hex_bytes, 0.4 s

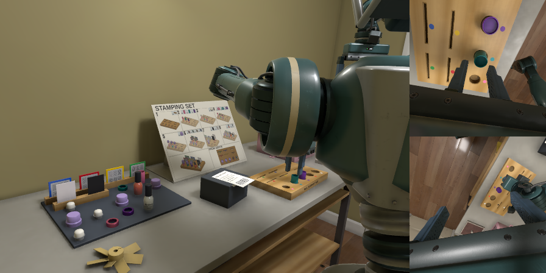R 465 35 855, 0 100 0, -100 0 9, 110. L 332 338 936, 0 100 1, 71 0 -70, 34. Base. Camera 414, 1 24 97, 100 -5 0

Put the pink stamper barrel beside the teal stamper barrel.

80080080080080080000042F6286A080980B6869FE800800800
